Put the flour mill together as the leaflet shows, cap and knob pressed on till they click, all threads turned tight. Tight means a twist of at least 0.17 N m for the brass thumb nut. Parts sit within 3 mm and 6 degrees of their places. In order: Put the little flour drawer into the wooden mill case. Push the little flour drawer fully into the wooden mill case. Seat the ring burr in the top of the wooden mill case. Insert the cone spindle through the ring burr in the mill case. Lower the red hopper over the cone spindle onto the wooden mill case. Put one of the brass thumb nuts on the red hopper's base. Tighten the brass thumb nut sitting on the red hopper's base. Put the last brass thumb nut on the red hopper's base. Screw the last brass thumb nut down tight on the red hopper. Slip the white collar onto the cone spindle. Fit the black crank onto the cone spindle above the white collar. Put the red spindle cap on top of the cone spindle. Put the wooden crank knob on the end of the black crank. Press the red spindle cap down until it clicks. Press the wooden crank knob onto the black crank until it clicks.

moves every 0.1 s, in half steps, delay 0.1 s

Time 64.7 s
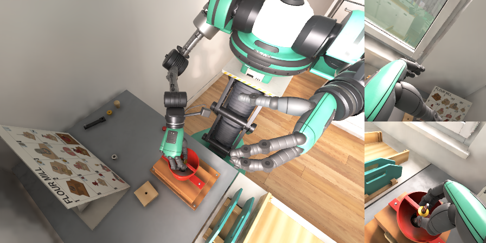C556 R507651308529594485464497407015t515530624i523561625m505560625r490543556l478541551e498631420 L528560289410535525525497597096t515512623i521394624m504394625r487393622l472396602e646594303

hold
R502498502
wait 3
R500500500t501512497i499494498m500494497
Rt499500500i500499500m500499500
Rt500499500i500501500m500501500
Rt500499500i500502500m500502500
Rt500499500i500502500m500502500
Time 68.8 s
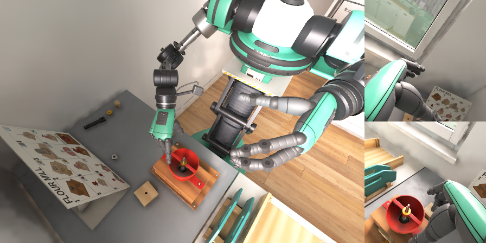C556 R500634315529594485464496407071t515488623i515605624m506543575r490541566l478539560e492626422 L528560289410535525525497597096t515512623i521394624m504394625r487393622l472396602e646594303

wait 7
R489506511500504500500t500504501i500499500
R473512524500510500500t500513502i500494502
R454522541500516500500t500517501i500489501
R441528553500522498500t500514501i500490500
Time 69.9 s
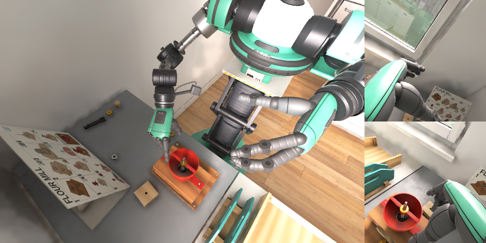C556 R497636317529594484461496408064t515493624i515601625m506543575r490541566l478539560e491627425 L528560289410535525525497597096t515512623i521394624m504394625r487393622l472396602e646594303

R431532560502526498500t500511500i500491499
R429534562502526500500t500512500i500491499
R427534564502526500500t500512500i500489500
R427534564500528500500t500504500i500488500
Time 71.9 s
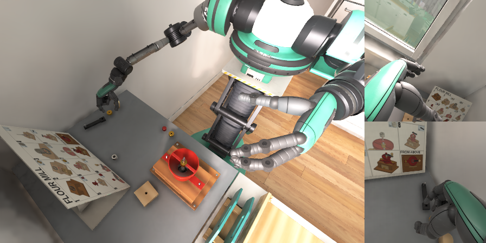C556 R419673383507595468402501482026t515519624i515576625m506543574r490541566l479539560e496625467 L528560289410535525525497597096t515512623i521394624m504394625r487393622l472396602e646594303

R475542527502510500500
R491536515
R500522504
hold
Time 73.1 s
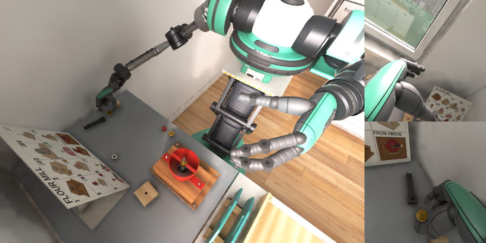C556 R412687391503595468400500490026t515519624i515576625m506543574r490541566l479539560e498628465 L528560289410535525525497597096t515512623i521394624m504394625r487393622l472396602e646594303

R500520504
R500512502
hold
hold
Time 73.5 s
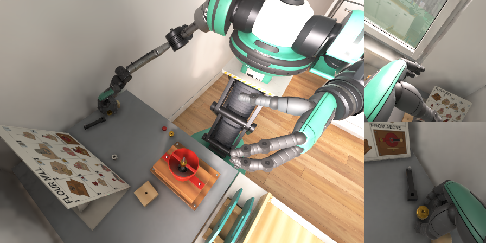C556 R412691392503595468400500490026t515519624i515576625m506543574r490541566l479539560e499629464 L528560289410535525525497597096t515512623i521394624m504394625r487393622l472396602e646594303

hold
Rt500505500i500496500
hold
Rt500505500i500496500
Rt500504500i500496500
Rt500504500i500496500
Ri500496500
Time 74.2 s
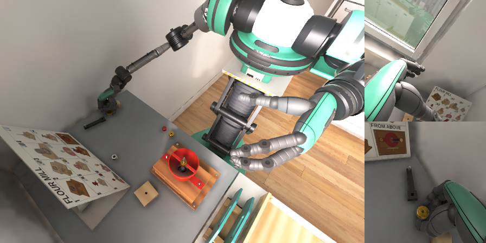C556 R412691392503595468400500491018t515524624i515571625m506543574r490541566l479539560e499629464 L528560289410535525525497597096t515512623i521394624m504394625r487393622l472396602e646594303

Rt500504500i500496500
Rt500504500i500496500
Rt500504500i500496500
Rt500503499i500497499r500500499
Rt500510497i501490497m500500497r500500497l500500498
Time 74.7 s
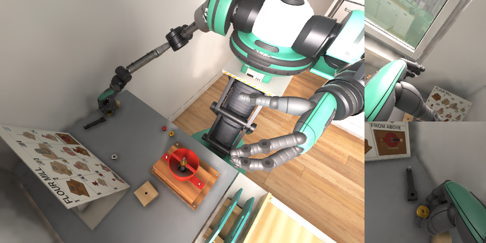C556 R413691392503595468400500491012t515528625i515567626m506543574r490541566l479539560e499629464 L528560289410535525525497597096t515512623i521394624m504394625r487393622l472396602e646594303

Rt501516495i502484495
R500490500t502518495i503483495m500500497r500500497l501500497
R500472500m500500497r500500497
R512460491500494500500i502483495m500500497r500500497l501501497
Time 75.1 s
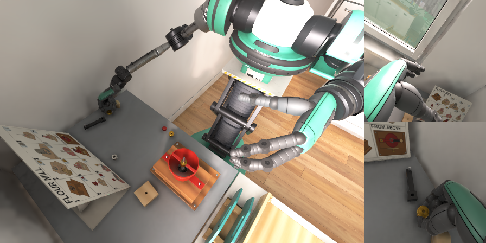C556 R412689392503595468400500491009t515530624i516565625m506544571r490541563l479539557e499629465 L527560289410535525525497597096t515512623i521394624m504394625r487393622l472396602e646594303

R530456472500486500500t502511497i500488497m500500497r500500497
R551458453500476500500t502506498i500493498m500500497r500500497l500500498
R567464440500468500500t502508498i501492498m500500497l500500498
R574472432500464500500t502510497i502490497m500500497r500501497l500500498
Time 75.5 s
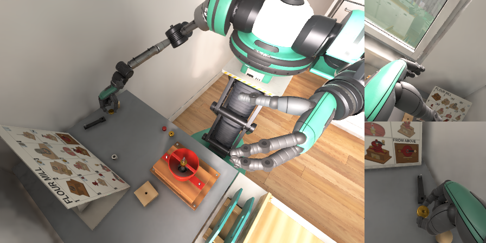C556 R420681385507595469402500478010t515529624i515566625m506544567r490540559l479540554e498626468 L528560289410535525525497597096t515512623i521394624m504394625r487393622l472396602e646594303

R578476430500464500500t502513497i502488497m500500497l500501498e488488503
R576472430500464500500t502514496i502487496e486488497
R576472430500462498500t502516495i502485495m500501498r499501499l500501499
R576472428498462498500t502517495i502483495l500501499
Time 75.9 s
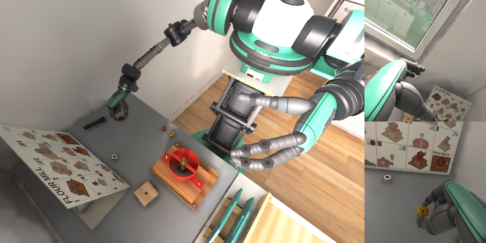C556 R437675370514595472412500453010t515530624i516565625m506544564r490541557l479541552e496624468 L528560289410535525525497597096t515512623i521394624m504394625r487393622l472396602e646594303

R578474430500462500500m500501499r499501499
R578474430500464500500r500501499
R576472430500464500500
R576472430498464498500
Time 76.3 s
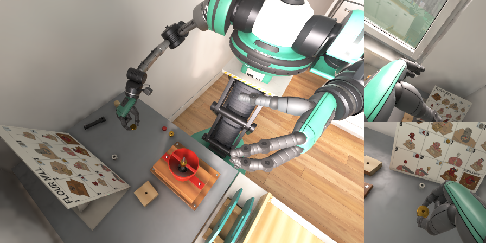C556 R454670355522595478428500431010t515530624i515565625m506545563r490543556l478542551e494625463 L528560289410535525525497597096t515512623i521394624m504394625r487393622l472396602e646594303

R576472430498462498500
R578474430500462500500
R578474428500464500500
R576474428500464500500t502514496i502486496
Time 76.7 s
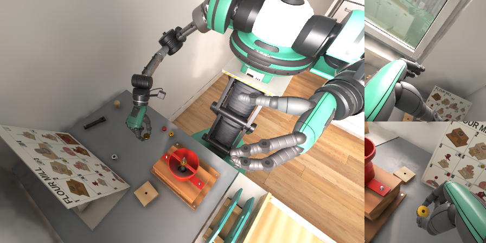C556 R471664340527595484450500414010t515530624i515565625m506545562r490543556l478542551e491626453 L528560289410535525525497597096t515512623i521394624m504394625r487393622l472396602e646594303

R576472430498464500500t503516495i503484495
R572478434498466500500t502514496i502486496
R563492442500470500500t502513497i502488497
R544508459500480500500t502514496i502486496
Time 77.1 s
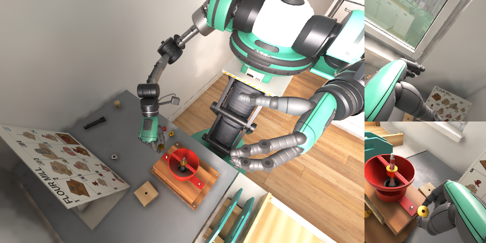C556 R487659326530595492474500404010t515530624i515565625m506545562r490543556l478542551e491628438 L528560289410535525525497597096t515512623i521394624m504394625r487393622l472396602e646594303

R521522481t502513496i502488496
R504524496498498498500t501507498i501493498
hold
R498502502
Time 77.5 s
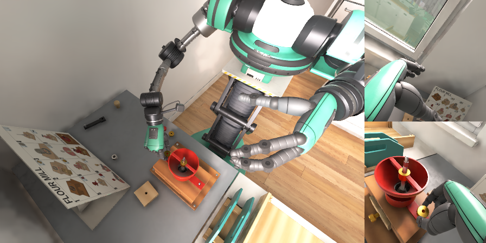C556 R492664322531595494480500402011t515529624i515566625m506545562r490543556l478542551e493629432 L528560289410535525525497597096t515512623i521394624m504394625r487393622l472396602e646594303

hold
hold
R498500500
R498502500
R498504500
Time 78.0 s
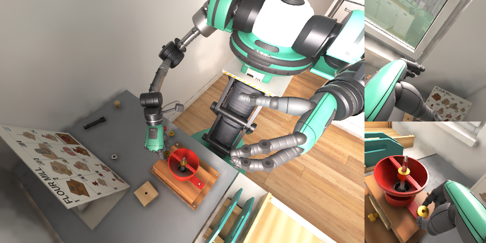C556 R491664322531595493480500402011t515529624i515566625m506545562r490543556l478542551e493629432 L528560289410535525525497597096t515512623i521394624m504394625r487393622l472396602e646594303

R498504500
R500508500
R500512500
R500514500
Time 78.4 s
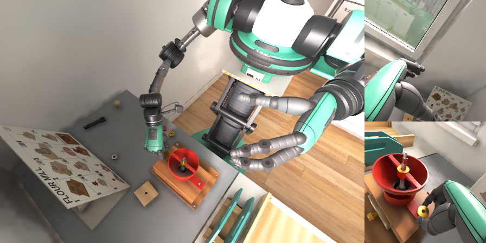C556 R491665322532595493480500402011t515529624i515566625m506545562r490543556l478542551e493630432 L528560289410535525525497597096t515512623i521394624m504394625r487393622l472396602e646594303

R500512500500502500500
R500506500500510500500
R500502502500520500500
R502502502500530500500t502509498i501491498
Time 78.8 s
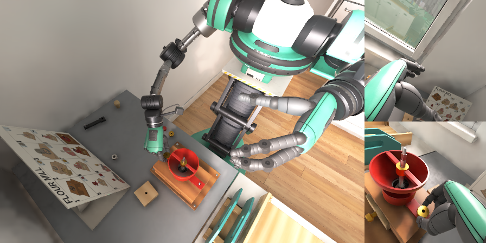C556 R491667322531595492475500403011t515529624i515566625m506545562r490543556l478542551e494630432 L528560289410535525525497597096t515512623i521394624m504394625r487393622l472396602e646594303

R502502502500536500500t502507498i501493498
R502502502500538500500t502509498i501491498
R502502502502538500500t502510497i501489497
R502500502502536500500t502512497i502487497
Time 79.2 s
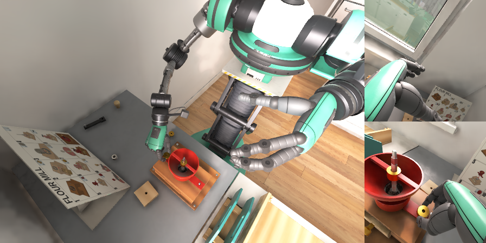C556 R491667322528595484451499413010t515530624i515566625m506545562r490543556l478542551e497633435 L528560289410535525525497597096t515512623i521394624m504394625r487393622l472396602e646594303

R500500502500530500500t502514496i502485496
R500500502500518500500t502516496i502483495
Rt502514496i501486495
Rt502508498i501491498
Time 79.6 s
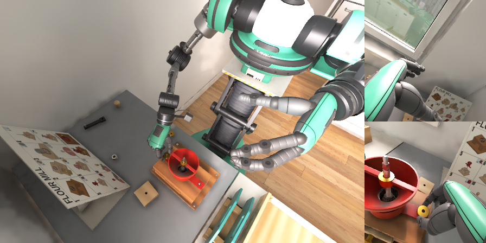C556 R491667322525595479436500423010t515530624i515565625m506545562r490543556l478542551e501636435 L528560289410535525525497597096t515512623i521394624m504394625r487393622l472396602e646594303

Rt502507498i501492498
Rt501506499i501493499
Rt500502499i500497499
Rt499500500i500500499
Rt500499500i500501500
Rt500498500i500502500
Rt500498500i500502500
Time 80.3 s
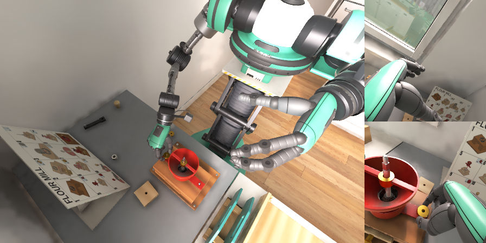C556 R491667322525595480436500423013t515528624i515568625m506545562r490543556l478542551e501637435 L528560289410535525525497597096t515512623i521394624m504394625r487393622l472396602e646594303

R500500500t500494500i500505500m500499502r500499501l500499501
Rt500494500m500499506r500497503
Rt500495500m500498507r500498506l501498505
Rm500499507l501499504
R502500500498500498500m500500506r500500503l501498503
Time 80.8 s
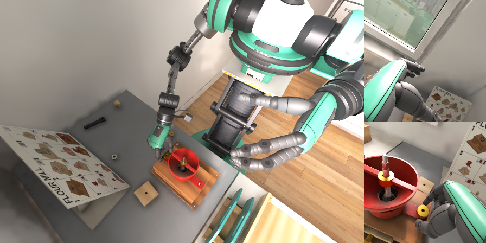C556 R491668322525595480436500423021t515522624i515573625m506543568r490540559l478540553e501637435 L528560289410535525525497597096t515512623i521394624m504394625r487393622l472396602e646594303

R510500499490500495500t500499500r500500502l500499504
R518500499481500489500r500500502
R522500497475500487500r500500502
R518500499477500487500r500500502
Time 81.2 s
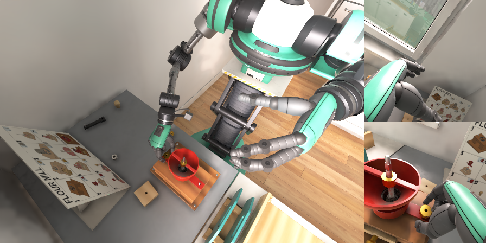C556 R493668322529592473437497423022t515521624i515573625m506543574r490540563l478538558e503638438 L528560289410535525525497597096t515512623i521394624m504394625r487393622l472396602e646594303

R511500511486500493500r500500502
R501500522
R494500528
R488502531i500498500
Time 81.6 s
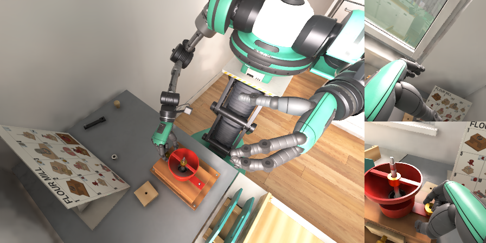C556 R496667323534587463436492423023t515521624i515575625m506543574r490540565l478539559e505639444 L528560289410535525525497597096t515512623i521394624m504394625r487393622l472396602e646594303

R482500533i499494499
R482500537i499488499
R490502539i499483499
R500500536i501481498
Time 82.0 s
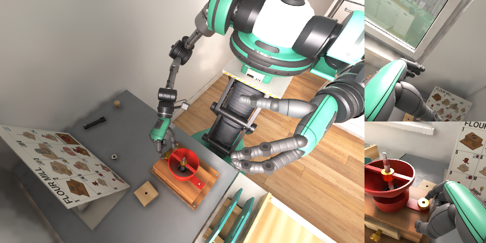C556 R493668328534587463436492423028t515520624i514585626m506543574r490540566l478539559e503637450 L527560289410535525525496597096t515512623i521394624m504394625r487393622l472396602e646594303

R513500523i502486498
R518500507i501500500
R513500489i500505501
R507500478i499506501
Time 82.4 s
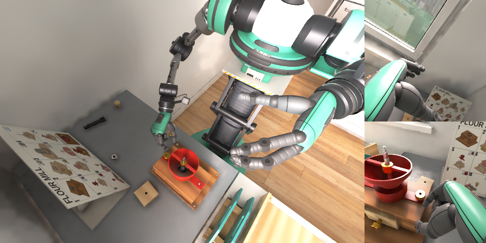C556 R494668334533587463436492423020t515520624i516567624m506543574r490540566l478539559e504636455 L528560290410535525525497597096t515512623i521394624m504394625r487393622l472396602e646594303

R506500472
R512500471i500505501
R520500467i500509502
R518502463500498500500i500514502
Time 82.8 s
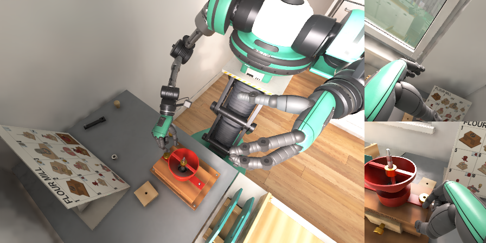C556 R496668330534587463436492424017t515521624i516562623m506543574r490540566l478539559e505638450 L527560290410535525525497597096t515512623i521394624m504394625r487393622l472396602e646594303

R508502461i499517503
R498504466i499517502
R487502479i499509500
R482498493i500497499
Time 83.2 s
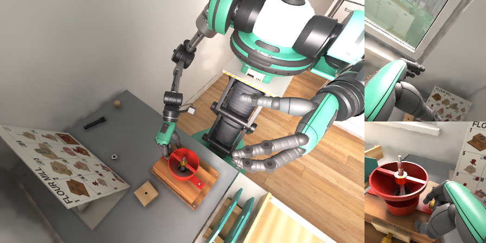C556 R499668322534587464437493423025t515521624i515578626m506543574r490540566l478539559e506640443 L528560289410535525525496597096t515512623i521394624m504394625r487393622l472396602e646594303

R485498511i500494499
R493498522i500494500
R494500528
R488502529
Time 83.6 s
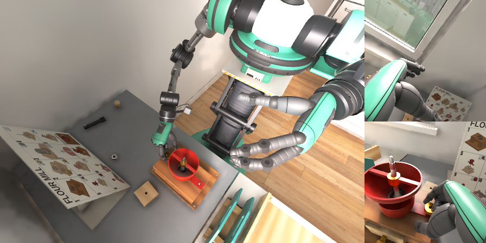C556 R496668323534587463437492423024t515520624i515577625m506543574r490540566l478539559e505639444 L528560289410535525525497597096t515512623i521394624m504394625r487393622l472396602e646594303

R484502531i499492499
R482502537i499487499
R490502541i499483498
R500500538i501481498
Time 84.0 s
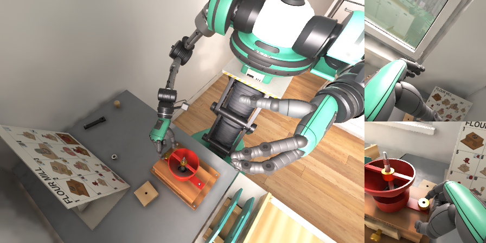C556 R493668328534587463437492423029t515520624i514585626m506543574r490540566l478539559e504637449 L527560288410535525525496597096t515512623i521394624m504394625r487393622l472396602e646594303

R513500523i501486498
R518498507i500500501
R515500489i500505501
R509502477i500506501
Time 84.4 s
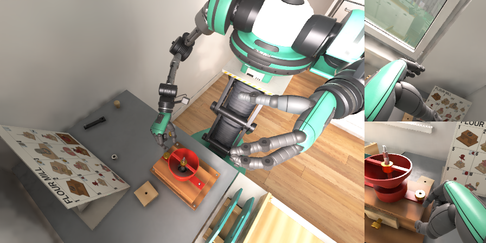C556 R494668334534587463436492423019t515520624i515567624m506543574r490540566l478539559e504636455 L528560290410535525525497597096t515512623i521394624m504394625r487393622l472396602e646594303

R506500472i500504500
R512500471
R520500467i500509502
R516500463i499514503
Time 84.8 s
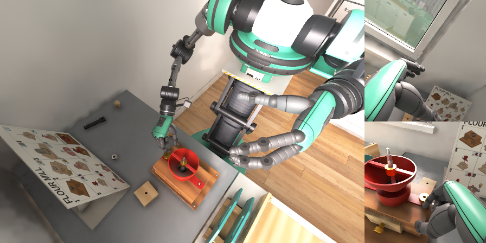C556 R496668330534587463436493423017t515521624i516562623m506543574r490540566l478539559e506638450 L527560290410535525525497597096t515512623i521394624m504394625r487393622l472396602e646594303

R508502461i499518503
R498504464i499518502
R487502477i499511500
R481498491i500498499
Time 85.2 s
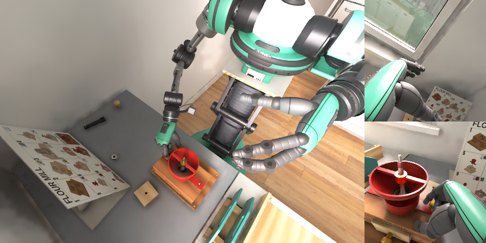C556 R499668322534587464437493423025t515521624i515578626m506543574r490540566l478539559e507640443 L528560289410535525525496597096t515512623i521394624m504394625r487393622l472396602e646594303

Ri500493499
R496498500
hold
hold
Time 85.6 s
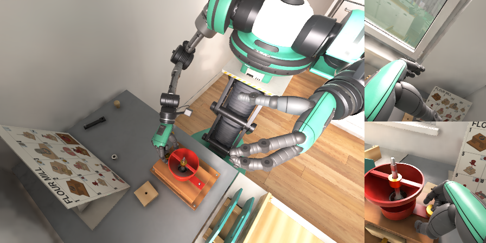C556 R496668321534587464437492423024t515520624i515575625m506543574r490540566l478539559e506639442 L528560290410535525525497597096t515512623i521394624m504394625r487393622l472396602e646594303

hold
hold
R499500512
R497500524498500500500
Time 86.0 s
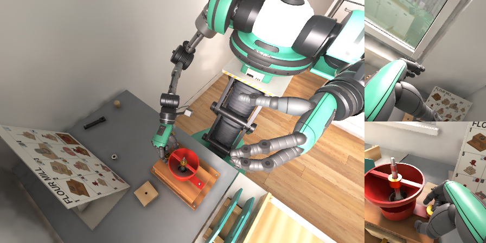C556 R496668321534587464436492423023t515520624i515574625m506543574r490540566l478539559e506639441 L528560289410535525525497597096t515512623i521394624m504394625r487393622l472396602e646594303

R494498528
R488500529i500498500
R482500531i499493500
R482500535i499488499e486486533
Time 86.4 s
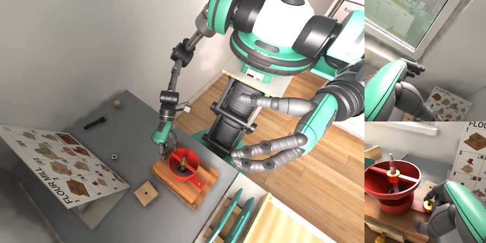C556 R495668325534586463437492423027t515520624i516582626m506543574r490540566l478539559e505639446 L528560289410535525525496597096t515512623i521394624m504394625r487393622l472396602e646594303

R488500539i499483499
R500500536i501481498
R513500523i501486498
R519500509i500499500
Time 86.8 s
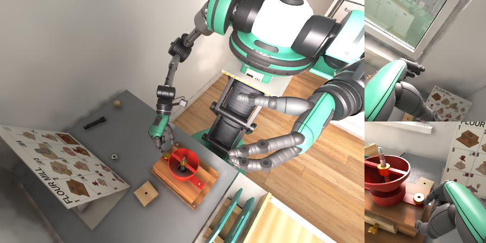C556 R492668332534586463436492423021t515520624i515570625m506543574r490540566l478539559e503636453 L527560290410535525525497597096t515512623i521394624m504394625r487393622l472396602e646594303

R516500491i500505501
R509500475i500506501
R506500472
R512500471i500506501
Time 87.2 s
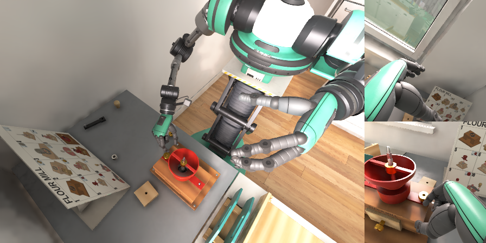C556 R495668331534587463436492423020t515520624i515568625m506543574r490540566l478539559e504637453 L528560289410535525525497597096t515512623i521394624m504394625r487393622l472396602e646594303

R518500467i500510502
R518502461i500515502
R510504459i499518502
R498506464i499517502
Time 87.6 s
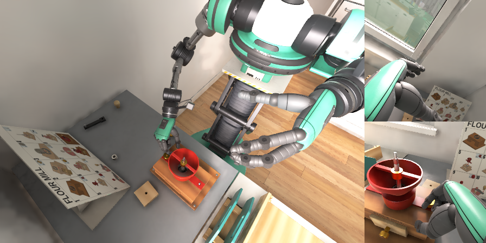C556 R499668326534586462436491423018t515520624i516564624m506543574r490540566l478539559e506639447 L528559290410535525525497597096t515512623i521394624m504394625r487393622l472396602e646594303

R489502479i499507501
R482498493i500497500
R485498511i500494499
R491498525i500494499
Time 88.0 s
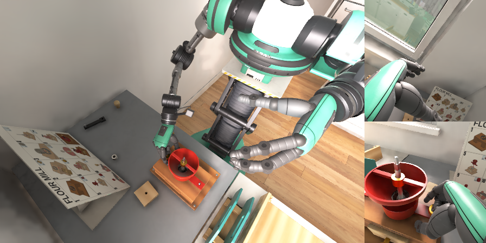C556 R497669321534586463437492423026t515520624i515579626m506543574r490540566l478539559e506639442 L527560289410535525525496597096t515512623i521394624m504394625r487393622l472396602e646594303

R494500528
R490500529
R484500531i499493500
R482500537i499488499
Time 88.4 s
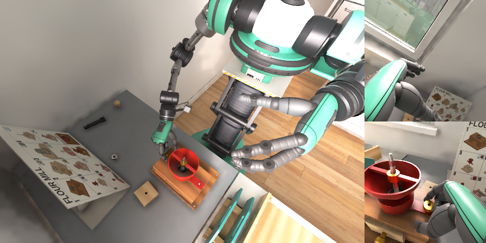C556 R496668325534586463437492423027t515520624i516582626m506543574r490540566l478539559e505638447 L528560289410535525525496597096t515512623i521394624m504394625r487393622l472396602e646594303

R488502541i499484499
R500502536i501481498
R513500523i501486498
R519500509i500499500
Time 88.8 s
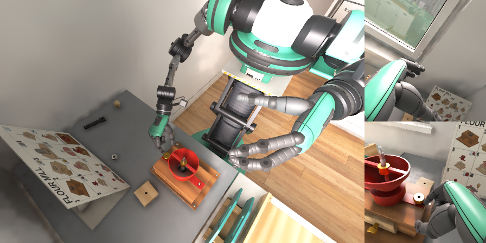C556 R492668332534586463436492423022t515520624i515571625m506543574r490540566l478539559e503636453 L527560290410535525525497597096t515512623i521394624m504394625r487393622l472396602e646594303

R515500489i500505501
R509500475i500506501
R506500472
R512500471i500506501
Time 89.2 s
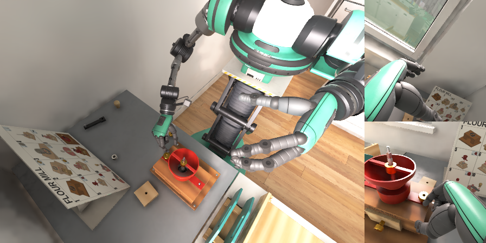C556 R495668331534587463436492423020t515520624i515568624m506543574r490540566l478539559e505637452 L528560289410535525525497597096t515512623i521394624m504394625r487393622l472396602e646594303

R520500465i500511502
R518500461i499516503
R510502459i499520503
R498504464i499519502
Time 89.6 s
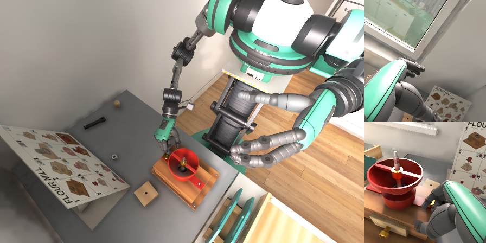C556 R499668326534586462436492423018t515521624i516564624m506543574r490540566l478539559e506639447 L528559290410535525525497597096t515512623i521394624m504394625r487393622l472396602e646594303

R487502479i499508500
R482498493i500496499
R487498511i500493499
R493498524i500494500
